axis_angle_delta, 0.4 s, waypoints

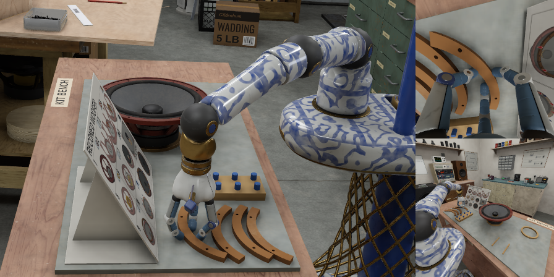R 511 466 26, 0 0 -100, 76 -65 0, 29, tips 0 -22 147, 20 12 147, -19 11 147. Base. Camera 660 1609 796, -13 -89 -43, -99 11 7

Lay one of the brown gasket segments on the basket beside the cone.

position: 0.0 0.0 0.3; rotation: -0.13 0.99 -0.02 0.1; gripper: 1.1; thumb: 0.0 0.5 -0.3; index: -0.9 -0.5 -0.4; middle: 0.8 -0.4 -0.4
base: 0.0 0.0 0.0
